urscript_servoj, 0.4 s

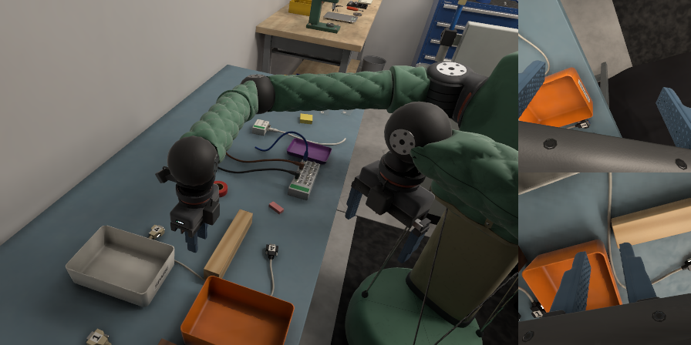R joints 79 43 -71 89 82 -102 -78, 867 -268 950, -1 0 -100, -85 -53 1, 30. L joints 100 29 -84 113 -78 97 -95, 642 -15 1077, 0 0 -100, 0 100 0, 110. Torso joints 586. Camera 1098 191 1535, -51 -61 -61, -80 59 8
servoj([1.3768, 0.7443, -1.2312, 1.5582, 1.4233, -1.7796, -1.3538]) # right
rq_move(185) # right
servoj([1.7368, 0.5117, -1.4612, 1.9681, -1.3656, 1.6898, -1.6649]) # left
rq_move(0) # left
set_torso([0.586])

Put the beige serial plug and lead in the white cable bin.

servoj([1.3845, 0.7386, -1.2437, 1.5518, 1.4233, -1.7647, -1.3671]) # right
